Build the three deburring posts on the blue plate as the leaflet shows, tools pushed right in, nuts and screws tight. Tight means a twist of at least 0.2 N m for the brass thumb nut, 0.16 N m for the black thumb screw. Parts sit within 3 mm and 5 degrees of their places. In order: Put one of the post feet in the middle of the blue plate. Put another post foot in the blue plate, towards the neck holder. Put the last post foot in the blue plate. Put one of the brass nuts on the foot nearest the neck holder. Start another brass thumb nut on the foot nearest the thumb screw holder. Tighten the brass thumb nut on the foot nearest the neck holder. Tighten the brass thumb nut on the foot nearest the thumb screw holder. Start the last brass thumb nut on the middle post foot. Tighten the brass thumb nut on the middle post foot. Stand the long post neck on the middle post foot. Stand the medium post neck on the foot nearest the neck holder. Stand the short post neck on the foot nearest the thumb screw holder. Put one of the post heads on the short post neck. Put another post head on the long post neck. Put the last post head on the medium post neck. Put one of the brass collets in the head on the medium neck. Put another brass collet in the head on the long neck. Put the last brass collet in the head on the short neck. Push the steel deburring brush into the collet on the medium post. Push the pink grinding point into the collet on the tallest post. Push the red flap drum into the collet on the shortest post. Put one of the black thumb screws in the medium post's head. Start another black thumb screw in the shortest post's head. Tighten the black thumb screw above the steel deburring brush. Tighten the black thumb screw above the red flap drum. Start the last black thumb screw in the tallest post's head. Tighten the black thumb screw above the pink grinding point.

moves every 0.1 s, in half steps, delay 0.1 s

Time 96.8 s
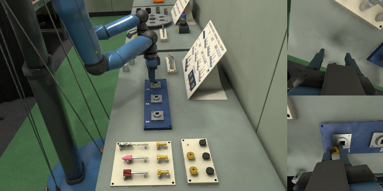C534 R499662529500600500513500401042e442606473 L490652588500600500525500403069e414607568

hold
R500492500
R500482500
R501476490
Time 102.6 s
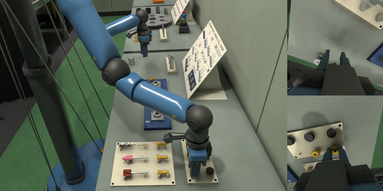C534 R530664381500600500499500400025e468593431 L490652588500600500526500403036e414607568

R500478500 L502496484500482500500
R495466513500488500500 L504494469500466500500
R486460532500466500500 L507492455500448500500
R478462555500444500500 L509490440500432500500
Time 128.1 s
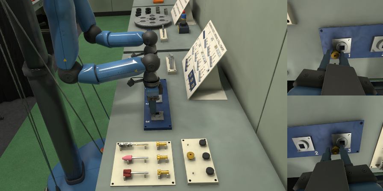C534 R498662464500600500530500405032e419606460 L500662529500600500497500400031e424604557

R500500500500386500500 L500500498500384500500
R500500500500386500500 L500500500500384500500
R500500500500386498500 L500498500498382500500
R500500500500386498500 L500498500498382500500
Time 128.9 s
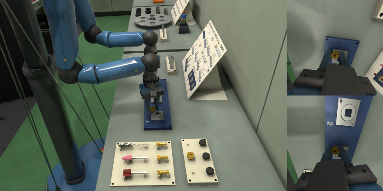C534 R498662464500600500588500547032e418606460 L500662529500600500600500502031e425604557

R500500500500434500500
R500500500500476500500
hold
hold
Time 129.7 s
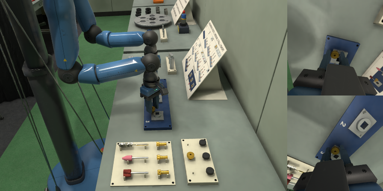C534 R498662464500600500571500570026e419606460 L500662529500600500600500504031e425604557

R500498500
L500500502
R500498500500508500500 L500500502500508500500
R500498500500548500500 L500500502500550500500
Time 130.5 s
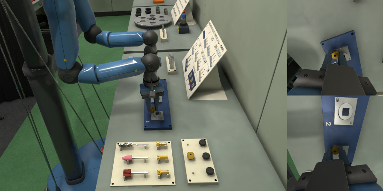C534 R498662464500600500600500499025e419606460 L499662529500600500571500430023e425604557

R500498500500616500500 L500500500500616500500
R500498500500614500500 L502500500500616500500
R500498500500614500500 L502500500500618500500
R500498500500616500500 L502500500498618500500
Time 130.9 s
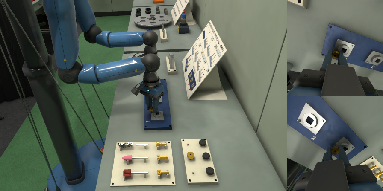C534 R498662464500600500563500422025e419607460 L499662529500600500490500401023e425604557

R500498500500616500500 L502500500498618500500
R500498500500614500500 L502500500498618500500
R500498500500614500500 L502500500500618500500
R500498500500616500500 L502500500498616498500
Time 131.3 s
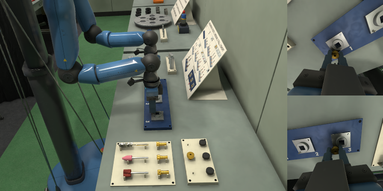C534 R498662464500600500480500402025e419606460 L499662529500600500416500446023e425604557

R500498500500616500500 L500500498498616500500
R500498500500614500500 L500500498500618500500
R500498500500614500500 L500500498500618500500
R500498500500616500500 L500500498500618500500
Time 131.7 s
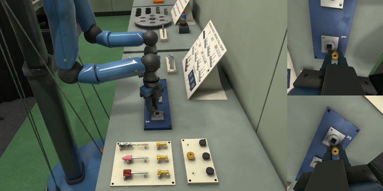C534 R498662464500600500412500452025e419606460 L499662529500600500405500532023e425604557

R500498500500616500500 L500500498500618500500
R500498500500614500500 L500500498498618500500
R500498500500614500500 L500500500498618500500
R500498500500616500500 L500500500498618500500
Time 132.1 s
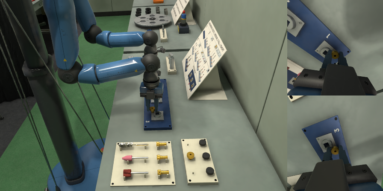C534 R498662464500600500407500537025e418606460 L500662529500600500466500594023e425604557

R500498500500616500500 L500500500500608500500
R500498500500614500500 L500500500500568500500
R500498500500606500500
R500498500500566500500
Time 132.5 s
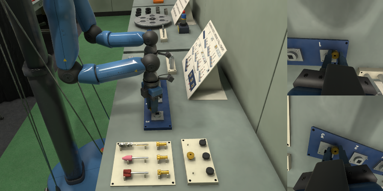C534 R498662464500600500467500594025e418606460 L500662529500600500517500598023e425604557

R500498500500524500500
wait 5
R500496500
hold
hold
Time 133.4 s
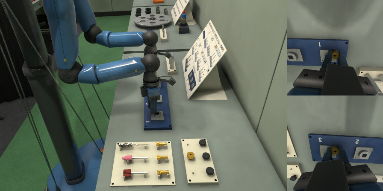C534 R498662464500600500477500597025e418606460 L500662529500600500517500599023e425604557

R500496500500500500510 L500500500498500500510
R500496500500500500507 L500500500498500500508
hold
hold
hold
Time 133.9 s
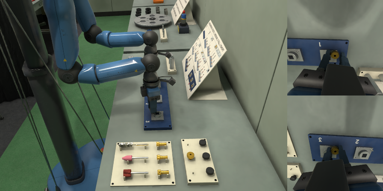C534 R498662464500600500477500597032e419606460 L500662529500600500517500599031e425604557

hold
R500500500500474500500 L500500500500474500500
R500500500500428500500 L500500500502428500500
R500500500500396500500 L500500500502396500500
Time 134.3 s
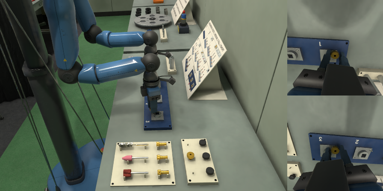C534 R498662464500600500462500593032e419606460 L500662529500600500501500600031e425604557

R498500500500386500500 L500498500500386500500
R498500500500386500500 L500498500500384500500
R500500500500386500500 L498500500500384500500
R500500500500386500500 L498500500500384500500
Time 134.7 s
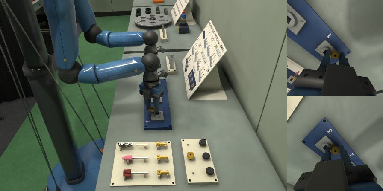C534 R498662464500600500405500532032e418606460 L500662529500600500425500566031e425604557

R500500500500386500500 L500500500500384500500
R500500500500386500500 L502500500500384500500
R500500500500388500500 L500500500500384500500
R500498500500388500500 L500498500500384500500
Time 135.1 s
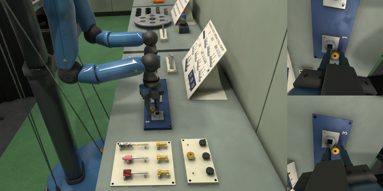C534 R498662464500600500414500448032e418606460 L500662529500600500401500484031e425604557

R500498500500386500500 L500498498500384500500
R500500500500386500500 L500498498500384502500
R500500500500386500500 L500500500500384502500
R500500500500386500500 L500500500500384500500
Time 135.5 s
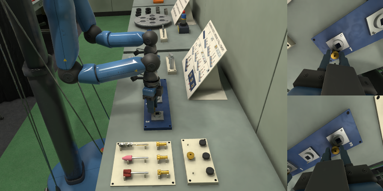C534 R498662464500600500484500401032e419606460 L500662529500600500450500413031e425604557

R500500500498386500500 L500500500500384500500
R498498500498386500500 L498500500500384500500
R498498500500386500500 L498500500500384500500
R500500500500386500500 L500500500500384500500
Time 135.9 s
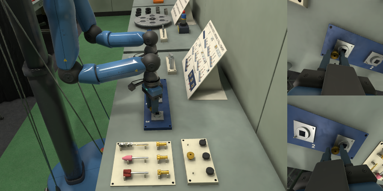C534 R498662464500600500565500424032e419606460 L499662529500600500536500407031e425604557

R500500500500386500500 L500498500500384500500
R500500500500388500500 L500498500500384500500
R500500500500388500500 L500500500500384500500
R500500500500386500500 L500500500500384500500
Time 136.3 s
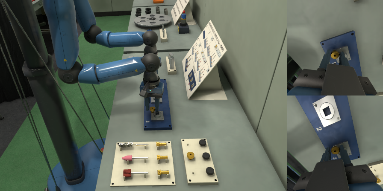C534 R498662464500600500599500511032e419606460 L500662529500600500598500479031e425604557

R500498500500386500500 L500500500500384500500
R500498500500386500500 L500500500500412500500
R500500500500386500500 L500500500500458500500
R500500500500412500500
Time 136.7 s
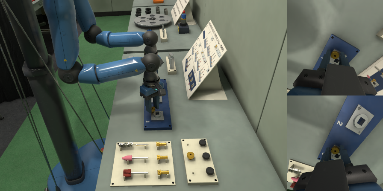C534 R498662464500600500564500577032e419607460 L500662529500600500592500540031e425604557

R500500500500458500500
hold
hold
R500498500500500500468 L500498500500500500469
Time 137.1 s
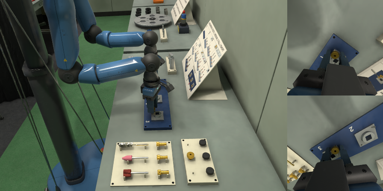C534 R498662464500600500539500592032e419607460 L500662529500600500591500541031e425604557

hold
hold
hold
hold
hold
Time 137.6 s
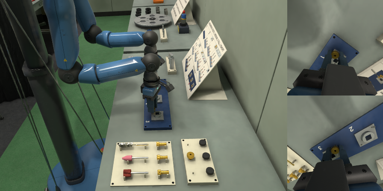C534 R498662464500600500539500592025e419607460 L500662529500600500591500541025e425604557

R498500500500508500500 L500500500500508500500
R498500500500550500500 L500500500500550500500
R500500500500592500500 L500500500500594500500
R500500500500610500500 L500500500500612500500
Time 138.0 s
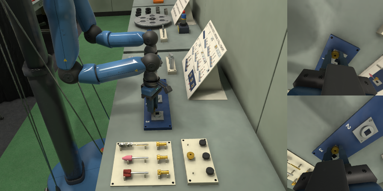C534 R498662464500600500569500572025e419607460 L499662529500600500600500505024e425604557

R500500500500614500500 L500500500500616500500
R500500500500616498500 L500500500500618500500
R500500500500616498500 L502500500500618500500
R500500500500614500500 L502500500498618500500
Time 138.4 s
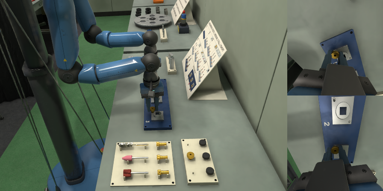C534 R498662464500600500600500493025e419606460 L499662529500600500567501426024e425604557

R500500500502614500500 L502500500498618500500
R500500502502616500500 L502500500500618498500
R500500500500616500500 L502500500500616498500
R500500500500614500500 L502500500500616500500
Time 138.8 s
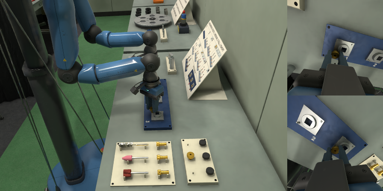C534 R498662464500600500558500419025e418606460 L499662529500600500484500401024e425604557

R500500500500614500500 L502500500500618500500
R502500500500616500500 L502500498498618500500
R502500500500616500500 L502500498498618500500
R502500500500614500500 L502500498500618500500
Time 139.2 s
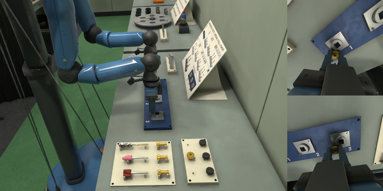C534 R498662464500600500465500407025e418606460 L499662529500600500408500461024e425604557

R502500500500614500500 L502500498500618500500
R502500500500616500500 L502500498500618500500
R500500500500616500500 L500500498498618500500
R500500500500616500500 L500500498498618500500
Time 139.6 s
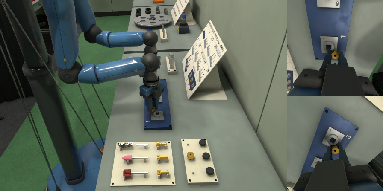C534 R498662464500600500410500457025e419606460 L500662529500600500407500537024e425604557

R500500498500616500500 L500500498500620500500
R500500498500616500500 L500500500500620498500
R500500500500616500500 L502500500498610500500
R500500500500616500500 L502500500500568500500
